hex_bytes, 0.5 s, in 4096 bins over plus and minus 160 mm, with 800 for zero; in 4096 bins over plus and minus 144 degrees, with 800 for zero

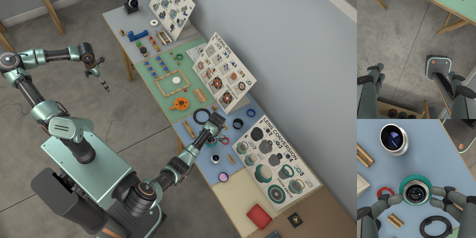R 209 1478 646, 0 100 0, -99 0 12, 48, tips 0 -33 129, 12 32 131, -12 31 130. L -420 1261 891, 0 100 0, 76 0 -65, 126, tips 0 75 145, 12 -74 147, -12 -74 147. Base. Camera 1535, 1 88 47, 100 -1 0

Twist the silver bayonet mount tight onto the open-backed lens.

7FF8028247FF7FF6AA9E8800800800800800800800800800800800800800800800000800800800800800800800800800800800800
